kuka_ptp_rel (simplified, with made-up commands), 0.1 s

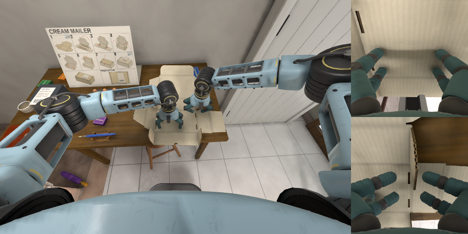R joints 98 25 -123 91 -89 58 -25, 503 -108 38, 11 0 -99, 0 -100 0, 33, tips 19 -25 109, 19 25 109, -19 24 109, -19 -24 109. L joints 67 21 -89 92 -112 84 -18, 434 28 16, 0 0 -100, 0 -100 0, 83, tips 18 49 131, 19 -49 131, -19 -50 131, -19 51 131. Torso joints 675. Base. Head 0 58. Camera 120 -1 581, 53 0 -85, 0 -100 0

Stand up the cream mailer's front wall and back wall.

R: PTP_REL {A1 2.02, A2 1.43, A3 -0.33, A4 3.78, A5 -1.84, A6 -0.09, A7 2.74}
R: GRIP(32.8)
L: GRIP(82.0)
